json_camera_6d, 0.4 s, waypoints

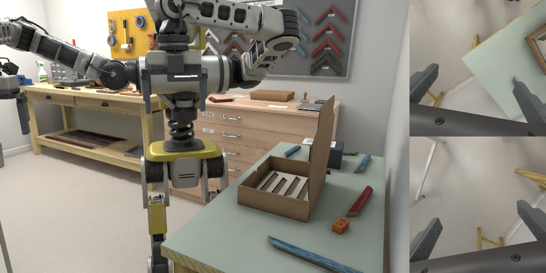R -475 -14 655, 1 96 29, 98 -6 16, 110. L -65 -66 643, 1 96 29, 98 -6 16, 110. Base. Camera 417, -1 -96 -29
{"right": {"position": [-0.475, -0.014, 0.655], "rotation": [-0.173, -0.282, 0.944, 0.985, -0.058, 0.163], "gripper": 0.110}, "left": {"position": [-0.065, -0.066, 0.643], "rotation": [-0.174, -0.280, 0.944, 0.985, -0.058, 0.164], "gripper": 0.110}, "base": [0.000, 0.000, 0.000]}

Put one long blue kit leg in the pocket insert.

{"right": {"position": [-0.475, -0.014, 0.654], "rotation": [-0.172, -0.281, 0.944, 0.985, -0.058, 0.162], "gripper": 0.110}, "left": {"position": [-0.065, -0.066, 0.643], "rotation": [-0.174, -0.281, 0.944, 0.985, -0.058, 0.164], "gripper": 0.110}, "base": [0.003, 0.000, 0.237]}
